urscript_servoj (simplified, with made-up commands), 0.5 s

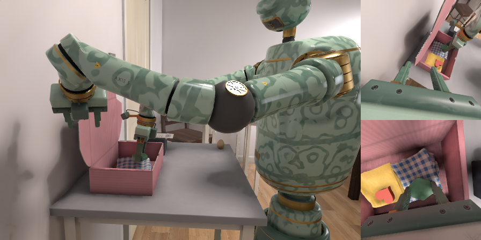R joints 83 7 -83 69 95 -101 94, 580 -13 54, 18 0 -98, -1 -100 0, 51. L joints 82 39 -46 57 130 -102 -25, 660 266 236, 24 -67 -70, -94 -34 1, 50. Torso joints 285. Base. Camera 397 861 369, 4 -98 -20, -100 -5 2
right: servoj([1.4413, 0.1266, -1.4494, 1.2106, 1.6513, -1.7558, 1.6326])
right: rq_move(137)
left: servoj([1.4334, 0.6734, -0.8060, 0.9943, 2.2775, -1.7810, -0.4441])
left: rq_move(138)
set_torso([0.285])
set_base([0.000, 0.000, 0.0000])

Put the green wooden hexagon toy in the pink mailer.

right: servoj([1.3863, 0.1194, -1.4571, 1.1724, 1.5771, -1.6819, 1.5836])
right: rq_move(98)
